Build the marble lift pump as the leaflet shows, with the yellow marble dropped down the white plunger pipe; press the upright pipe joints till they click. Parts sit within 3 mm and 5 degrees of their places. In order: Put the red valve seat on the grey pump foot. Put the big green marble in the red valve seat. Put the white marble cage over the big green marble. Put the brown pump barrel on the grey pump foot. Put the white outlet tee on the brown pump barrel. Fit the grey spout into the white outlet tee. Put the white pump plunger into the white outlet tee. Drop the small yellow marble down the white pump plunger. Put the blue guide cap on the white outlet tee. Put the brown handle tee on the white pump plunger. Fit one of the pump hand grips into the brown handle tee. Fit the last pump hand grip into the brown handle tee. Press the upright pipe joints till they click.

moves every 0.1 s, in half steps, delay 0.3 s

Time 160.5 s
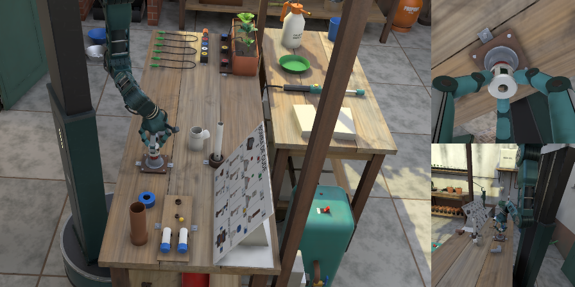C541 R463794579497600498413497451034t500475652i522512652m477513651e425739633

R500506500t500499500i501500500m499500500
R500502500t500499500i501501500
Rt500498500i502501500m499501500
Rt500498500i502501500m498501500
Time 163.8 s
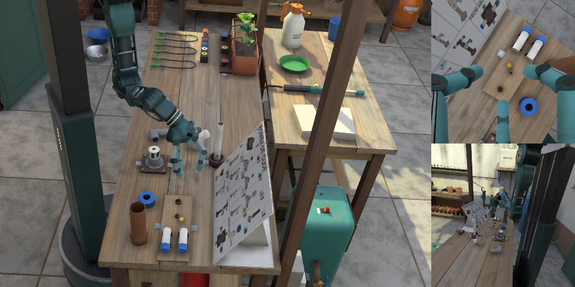C541 R493766522518589457402516493063t500460653i534520653m466520653e436741600

B435502466
R499500502500500500500 B434502463
R499500502 B435502464
B438502467
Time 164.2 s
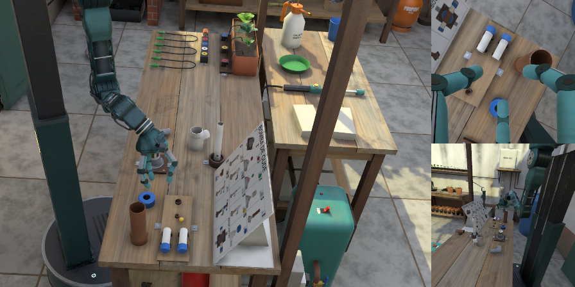C541 R468766507514589456401516501063t500460653i534520653m466520653e418741589

B443502469
B451501474
B462501480
B473501486
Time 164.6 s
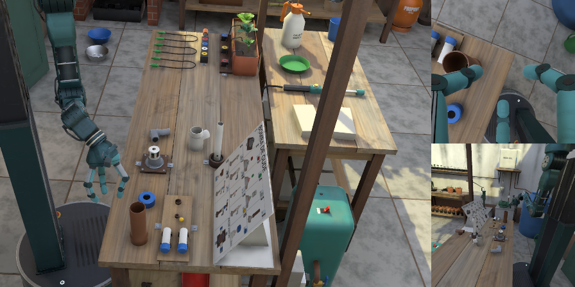C541 R432766490510589455402516511063t500460653i534520653m466520653e392741577

R509500504 B486500492
B498500504
B508500520
B514501538
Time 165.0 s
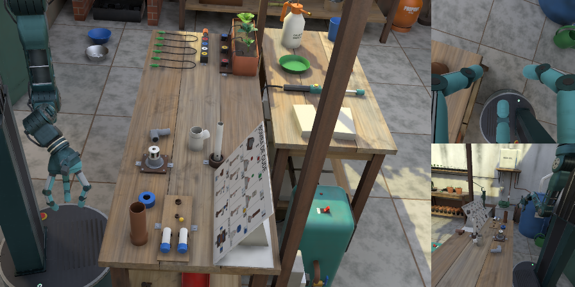C541 R409766481507589455403517518063t500460653i534520653m466520653e375741571

B519501552
R503500503 B521501560
B521501560
B519501554
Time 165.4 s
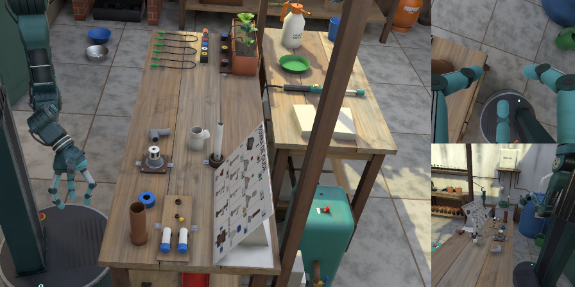C541 R417766485509589455402516512063t500460653i534520653m466520653e377741573

B514501540
B508500522
hold
R493500495
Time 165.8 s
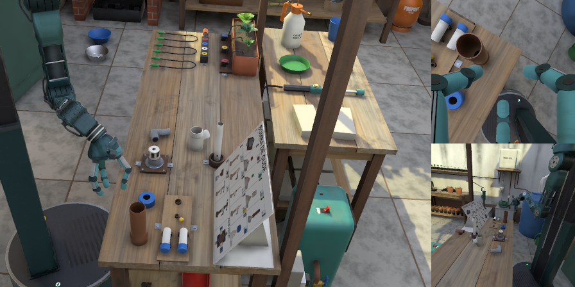C541 R440766501516589457401516496063t500460653i534520653m466520653e385741580

R495500496
hold
hold
R505500498502502501500
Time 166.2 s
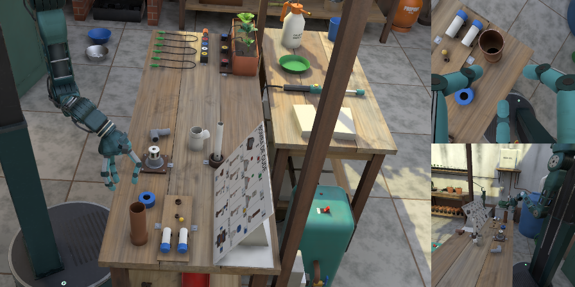C541 R445766505518589458402516492063t500460653i534520653m466520653e387741582

R522504477514508501500
R543506452529518503500
R557508439540526507500
R558510441548530510500
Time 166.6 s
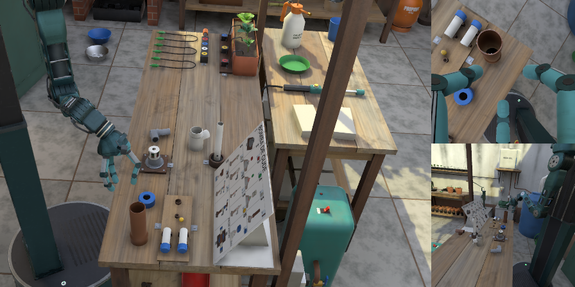C541 R445766504518589458402516493063t500460653i534520653m466520653e387741581

R548512457544528513500
R533516472536524512500
R518516488522516509500
R509514495511508504500
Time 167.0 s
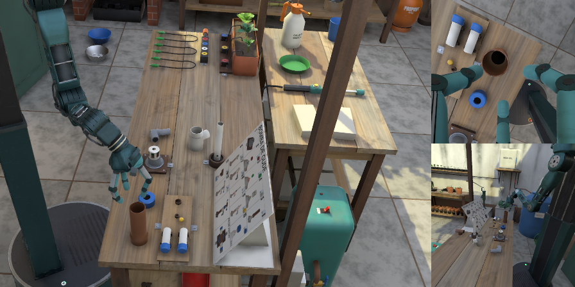C541 R455768494508598481401511513063t500460653i534520653m466520653e400734561

R503508499504504501500
R500504500
hold
hold
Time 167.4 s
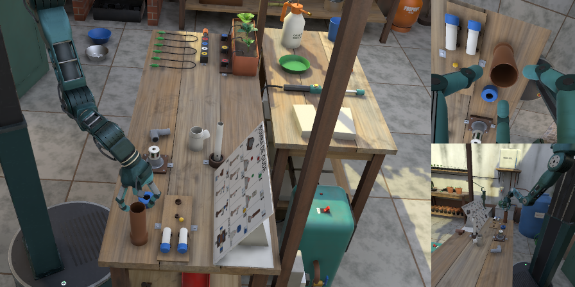C541 R460771491500600500403500526063t500460653i534520653m466520653e408726550

R500516500
R497534501
R497546501
R498548499
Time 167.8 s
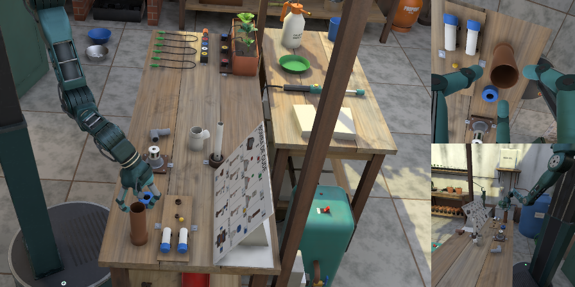C541 R460772491500600500404500527063t500460653i534520653m466520653e408726550

R500546500
R499542502t500504500i497498500m503498500
R500530500t500509500i492495500m508496500
R500518500t500504499i498499499m502499499
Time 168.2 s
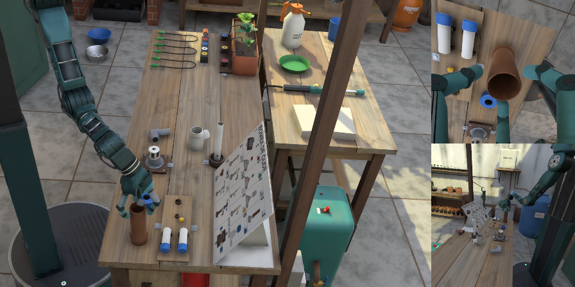C541 R459780491499600500404499527063t500460653i534520653m466520653e407727551

Rt500512496i484491494m515491494
Rt500503500i497498500m502499500
Rt500500501i502501501m498501501
Rt500514495i481489492m519489492
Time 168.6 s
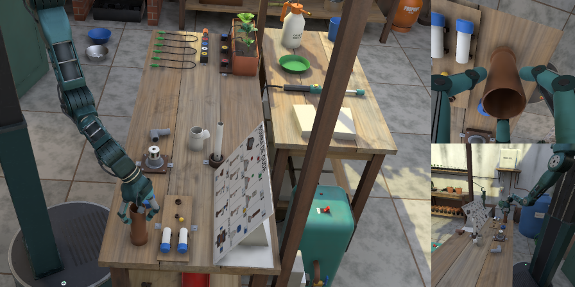C541 R459787491500600500404500527051t500467653i529517653m471517653e407727551

Rt500530485i462478476m538478476
Rt500539476i454473461m546473462
R500496500499500497500t500537477i455474462
R501480507493498495500t500536478m545474463
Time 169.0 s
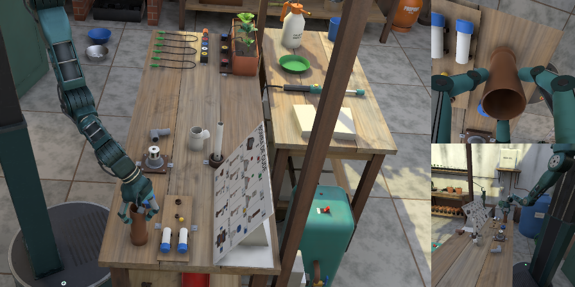C541 R459787491500600500404500527045t500470652i527515652m473516652e407727551

R504462517487494490500
R506452539475486481500t500535479
R505450562465480473500
R501450589461476469500
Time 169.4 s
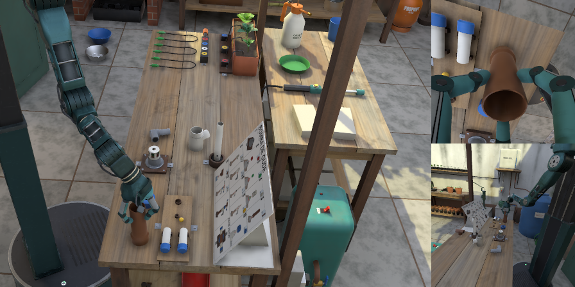C541 R459786491501600498404502526042t500472650i526515651m474515651e406728553

R499452605461474469500
R502456615465474473500
R503458616471472480500
R506462614480470486500
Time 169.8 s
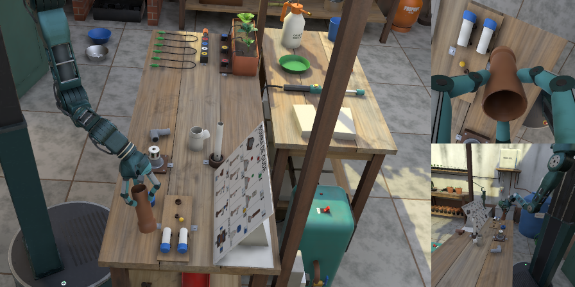C541 R461775502520595477403523511042t500472650i526515651m474515651e396738571

R506468614488466493500
R507474617497462503500
R508478620501456513500
R510482620507452525500
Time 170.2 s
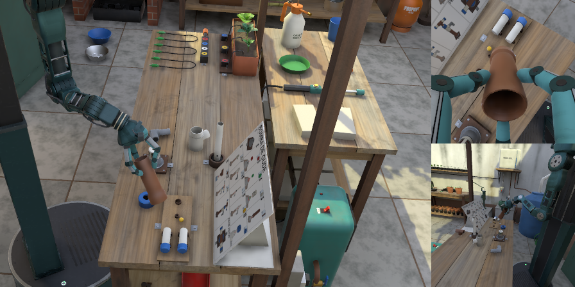C541 R462766526540584464408537485042t500472650i526515651m474515651e381742592

R510486620513450533500i454475462m546475463
R510492616515452543500i454475463m546475463
R509500607517456550500i454475463m546475463
R504506586516466552500i454475463m546475463
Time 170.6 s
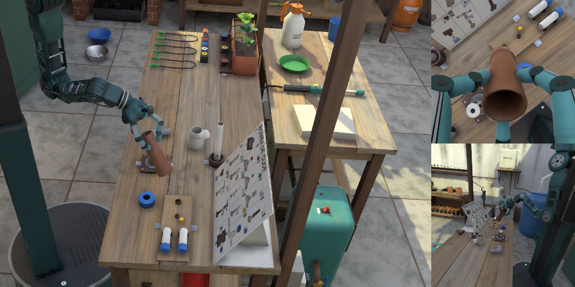C541 R464761551542587476414530458042t500472650i526515651m474515651e377742596

R500512565513476548500i454475463m546475463
R497514540510486534500i454476463m546475463
R496514520505494519500i454476463m546475463
R497508507i454476463m546475463
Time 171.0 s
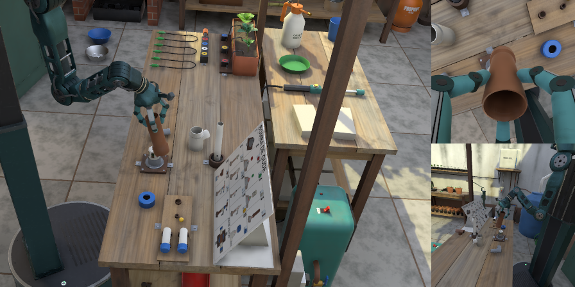C541 R464761574517598495425509435042t500472650i526515651m474515651e390741588

Rt500535480i454476463m546475463
Ri454476463m546475463
Ri454476463m546475463
Ri454476463m546475463
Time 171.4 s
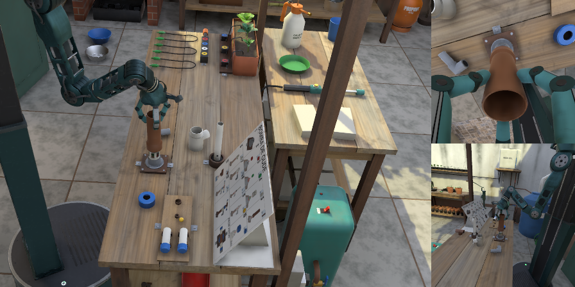C541 R463764580500600499428499430042t500472650i526515651m474515651e397740587

Ri454476462m546475462
R500504500i454476462m546475463
R499512502499498502500i454476462m546476463
R499524502i454476462m546476463
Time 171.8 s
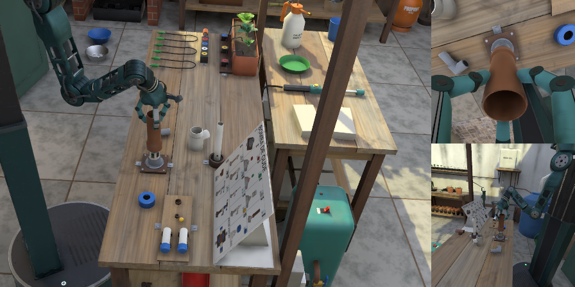C541 R463764580500600499428499430042t500472650i526515651m474515651e397740587

R499536502i454476462m546476463
R499542502i454476462m546476463
R500542500i454476462m546476463
R500538500498500499500i454476462m547476463
